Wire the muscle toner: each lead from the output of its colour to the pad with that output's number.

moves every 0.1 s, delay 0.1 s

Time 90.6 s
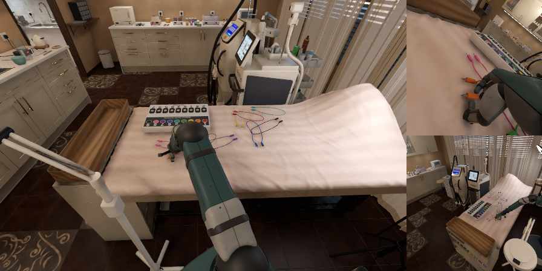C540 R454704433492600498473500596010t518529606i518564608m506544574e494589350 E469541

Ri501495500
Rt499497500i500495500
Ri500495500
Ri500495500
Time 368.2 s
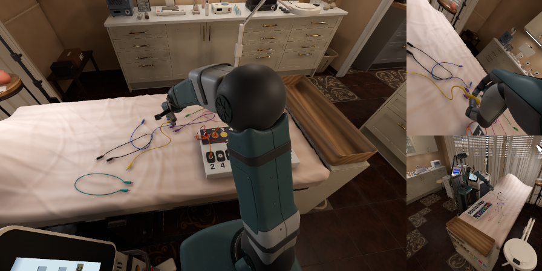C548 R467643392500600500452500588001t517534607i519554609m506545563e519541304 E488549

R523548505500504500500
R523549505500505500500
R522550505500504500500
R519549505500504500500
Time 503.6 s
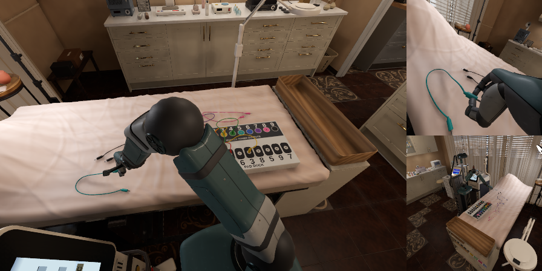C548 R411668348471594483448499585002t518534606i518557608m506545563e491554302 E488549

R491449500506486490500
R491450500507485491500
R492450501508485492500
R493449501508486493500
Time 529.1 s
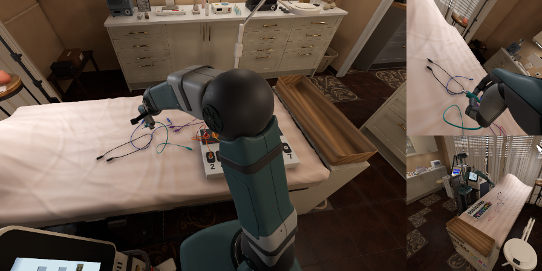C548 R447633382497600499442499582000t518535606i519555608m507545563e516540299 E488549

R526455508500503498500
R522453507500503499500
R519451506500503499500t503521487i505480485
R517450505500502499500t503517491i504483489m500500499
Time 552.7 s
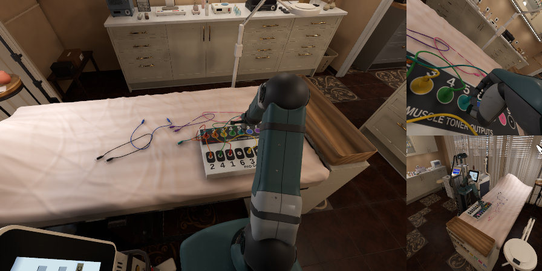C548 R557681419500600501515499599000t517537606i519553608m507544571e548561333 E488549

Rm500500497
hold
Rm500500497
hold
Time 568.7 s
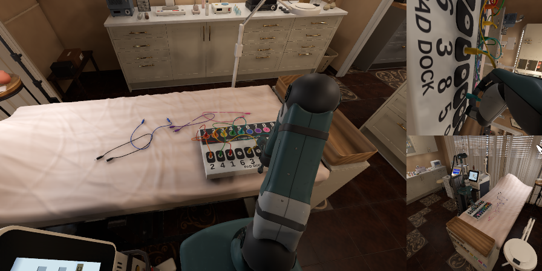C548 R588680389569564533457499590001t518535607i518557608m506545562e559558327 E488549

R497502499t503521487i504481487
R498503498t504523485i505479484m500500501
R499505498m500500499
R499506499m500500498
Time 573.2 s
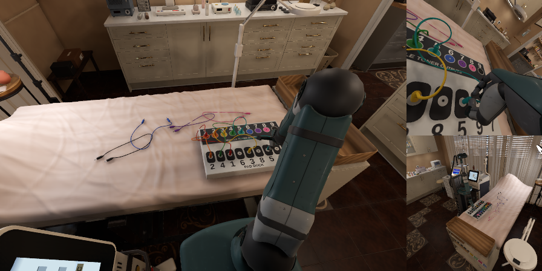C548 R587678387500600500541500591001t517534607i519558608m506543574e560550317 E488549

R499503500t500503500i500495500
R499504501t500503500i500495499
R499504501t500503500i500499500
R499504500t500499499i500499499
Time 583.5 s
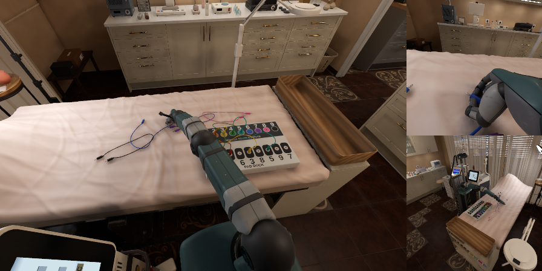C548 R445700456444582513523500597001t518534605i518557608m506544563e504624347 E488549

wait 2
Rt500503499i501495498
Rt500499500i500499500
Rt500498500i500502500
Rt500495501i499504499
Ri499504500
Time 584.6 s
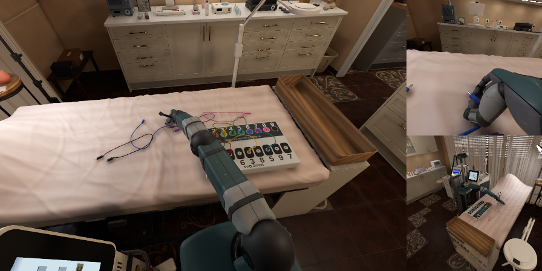C548 R445700456444582513523500597007t518530606i518560607m506544563e504624347 E488549

R506501497500501500500t500500499i499503501
R507501496t500502500
Ri499502501
hold
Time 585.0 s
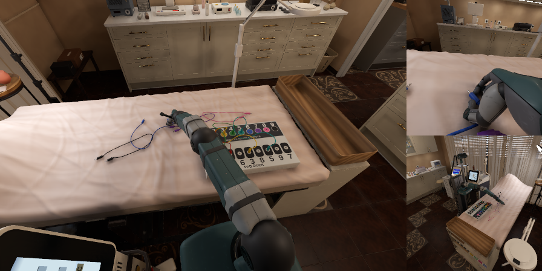C548 R447700455444582514523500597008t518530605i518562608m506544563e504619347 E488549

hold
hold
Ri500500501
Rt499504501i500496500m500500511
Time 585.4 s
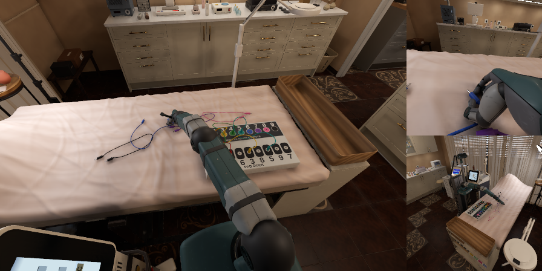C548 R447700455444582514523500597007t518531605i518562608m506544563e504619347 E488549

Ri501495500
Rt500499501i501495500
Rt500500499i500498498
Rt501504498i501496497m500500498
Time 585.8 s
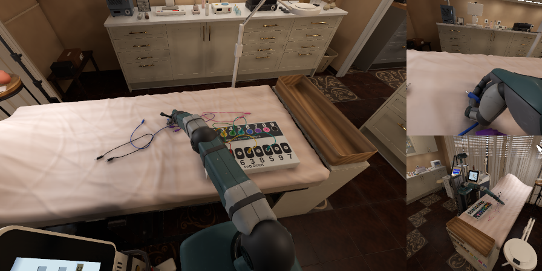C548 R447700455444582514523500597004t518533606i519559608m506544573e504619347 E488549

Rt501508496i501494496m500500497
Rm500500497
Rt500505499i500496499m500500497
Rt500502500i500498500m500500497
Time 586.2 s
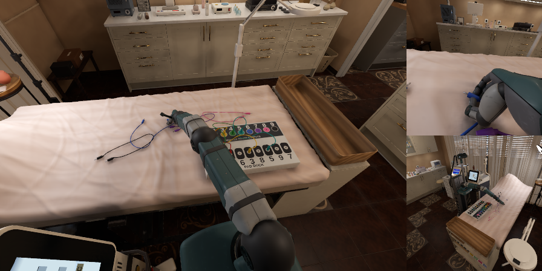C548 R447701455444582513523500597001t518535604i519558607m506544571e504619347 E488549

Rm500500497
Rt500503499i500497499m500500497
Rt501504498i501496498m500500497
Rt501505498m500500497
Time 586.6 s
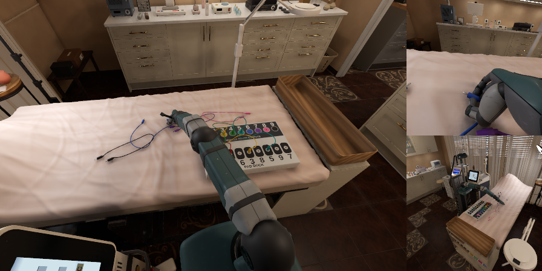C548 R447700455444582514523500597001t518535605i518558607m506544567e504619347 E488549

R500501500500499499500t501509496i501493496
R499500500499496495500t502515492i503486492m500501499
R500500500498492490500t502521487i504481487m500501499
R501500497498490488500t503518489i504483489m500501499
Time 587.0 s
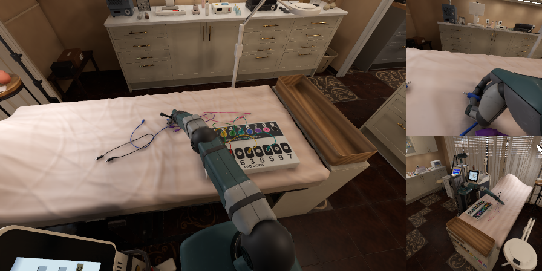C548 R447701455447584512521500598000t518536605i518558607m506544564e504620347 E488549

R502500494498490488500t502516491i503485491m500500498
R502499493498489488500t502515492i503485492
R503499493499489489500t501511495i502489495m500500498
R503500493500489489500t501509496i501490495
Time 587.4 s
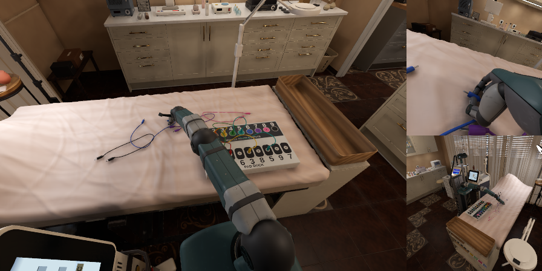C548 R449701452462592502506500600000t518537605i519558607m506545563e504622347 E488549

R503500494500488489500
R502500494501488490500t501511495i502488494m500500501
R502499494501489491500t501513493i503486492
R501491496501493494500t502515492i504484491
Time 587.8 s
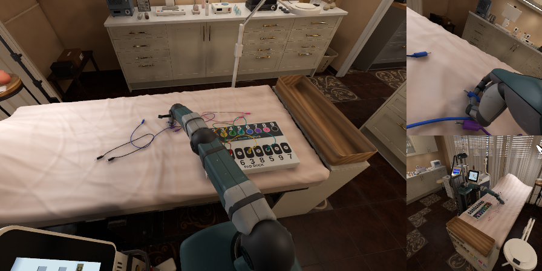C548 R451700449478598497486500599000t518537605i518558608m506545562e504619347 E488549

R501482499t502517490i504482489
R500469500500499499500t502514493i503486492m500500499
R499462499500498498500t501510495i502489494
R493455498502495498500
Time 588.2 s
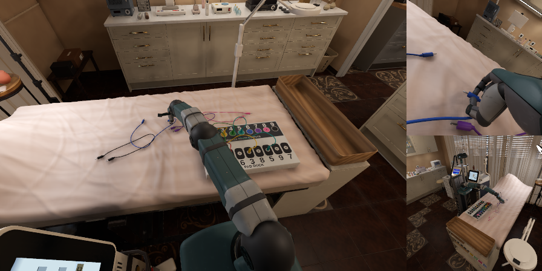C548 R451693449482598497481500598000t518537605i518557608m506545562e504612347 E488549

R486453496504493498500
R478454492506492498500
R471457490507491499500
R467460489508491500500
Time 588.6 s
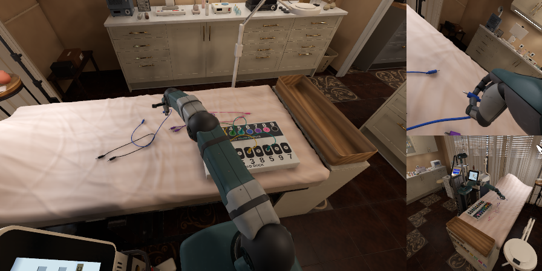C548 R446674447485599501472495596000t518536606i518557608m506545562e502598344 E488549

R465462488509491500500
R464463488509491501500
R464463487509491501500
R464464487509492502500
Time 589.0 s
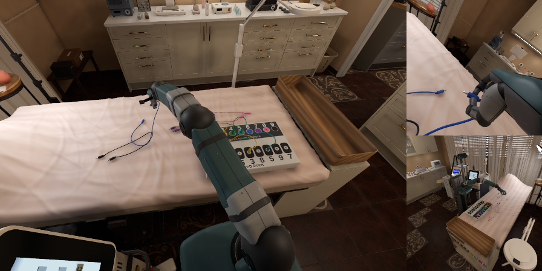C548 R431657443484598512459483590000t518536606i518557608m506545562e498588338 E488549

R464463488509493502500
R464463488509493502500
R464463487509493503500
R466463487508493503500
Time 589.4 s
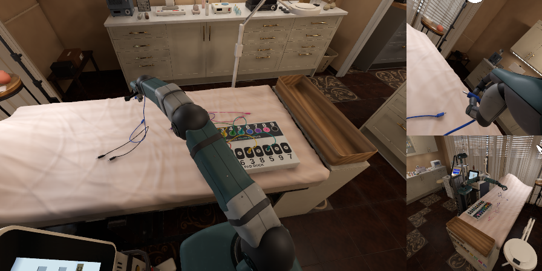C548 R416641438480595523450470581000t518536606i518557608m506545562e494583333 E488549

R468460487508494503500
R476457486508495504500
R484454484508496504500
R496452484506497504500
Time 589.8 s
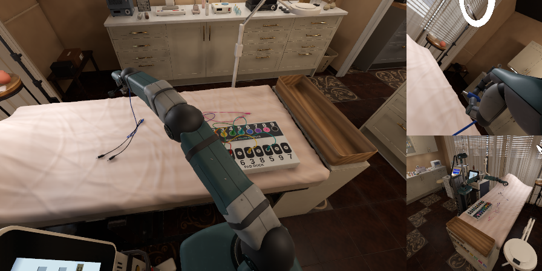C548 R403623432473591532444458572000t518536606i518557608m506545562e491579328 E488549

R505451484505499504500
R513452485504500503500
R518453485504500503500
R520453485504501503500
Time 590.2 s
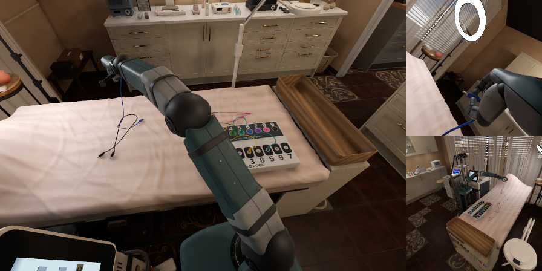C548 R404602426467586539445449567000t518536606i518557608m506545562e495565321 E488549

R520454485503501503500
R519455486503501503500
R516457488503501502500
R510459493
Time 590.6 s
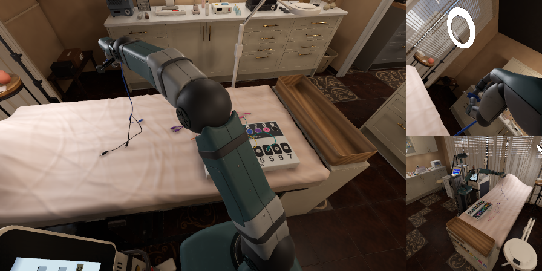C548 R413580419463581545449442564000t518536606i518557608m506545562e505550310 E488549

R504462498
R500466501
R500468501500500500500
R500469500
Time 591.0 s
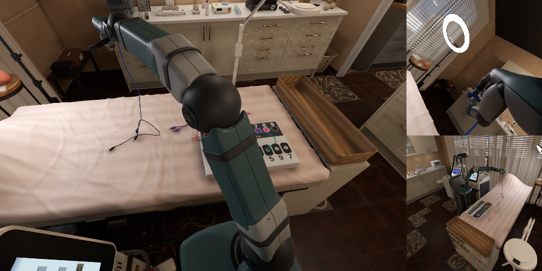C548 R414565418463581546450441564000t518536606i518557608m506545562e506549310 E488549

R500470500
R500471501
R500475501
R501486500
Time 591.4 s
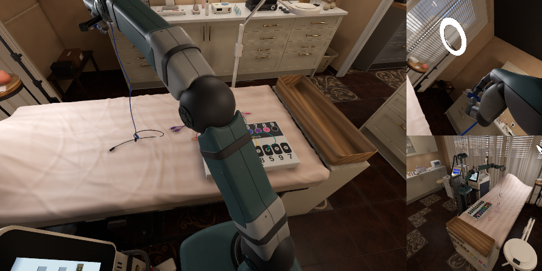C548 R414552418463581546450441564000t518536606i518557608m506545562e504552312 E488549

R500495500
R500499500
R500500500
hold
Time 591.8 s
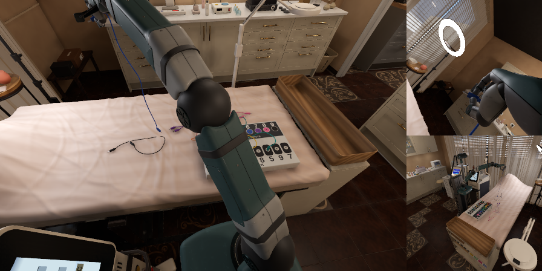C548 R414548418463581546450441564000t518536606i518557608m506545562e503553313 E488549

hold
R503498498
R505496495499500498500
R511494492497500497500
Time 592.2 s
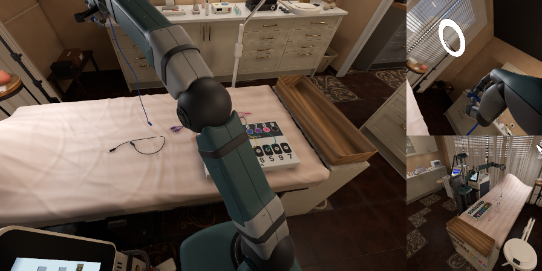C548 R415548418463581546450441563000t518536606i518557608m506545562e503553313 E488549

R515493492495501496500
R518494491494501496500
R518495490494501495500
R519496490494501495500
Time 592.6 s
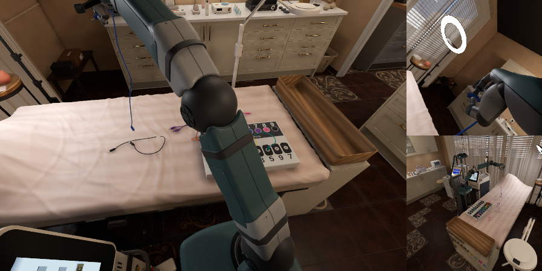C548 R421546414468585541448448567000t518536606i518557608m506545562e506550311 E488549

R519498490494502495500m500500501
R519500490493502496500
R518500490493502496500
R519501490494501495500
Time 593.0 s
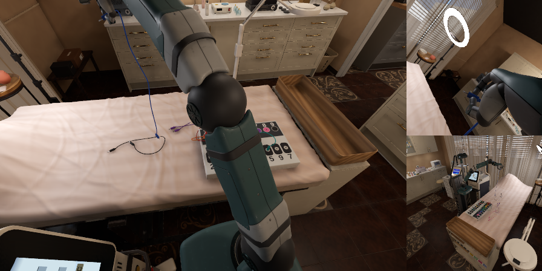C548 R429545410475591534446458573000t518536606i518557608m506545562e509548309 E488549

R519500491494501495500
R518499491494501495500
R516500492494501496500
R513500494496501497500
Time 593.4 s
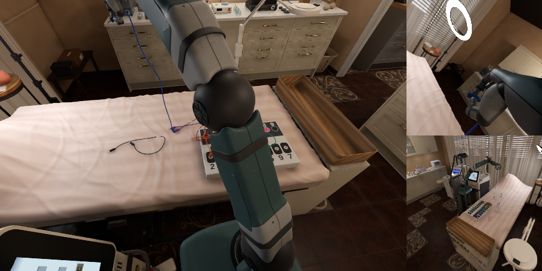C548 R437545405482595526445468577000t518536606i518557608m506545562e511546307 E488549

R509499496497501498500
R505499498
hold
hold
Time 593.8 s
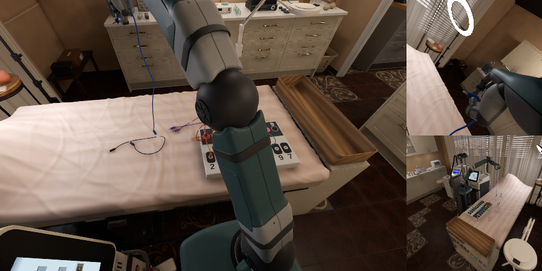C548 R441545403485597521445474579000t518536606i518557608m506545562e512545307 E488549

hold
hold
hold
hold
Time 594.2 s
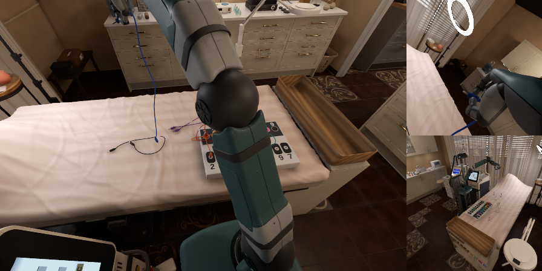C548 R441545403485597521445474579000t518536606i518557608m506545562e512545307 E488549

hold
hold
hold
hold
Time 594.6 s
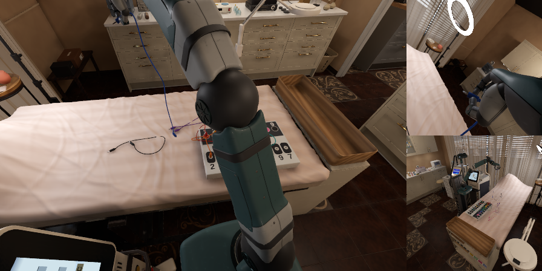C548 R441545403485597521445474579000t518536606i518557608m506545562e512545307 E488549

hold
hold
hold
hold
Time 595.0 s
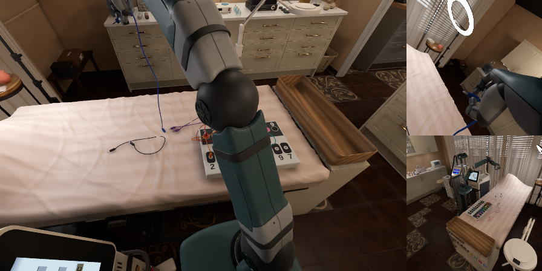C548 R441545403485597521445474579000t518536606i518557608m506545562e512545307 E488549

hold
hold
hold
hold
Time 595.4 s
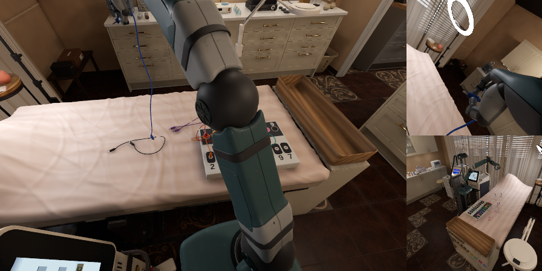C548 R441545403485597521445474579000t518536606i518557608m506545562e512545307 E488549

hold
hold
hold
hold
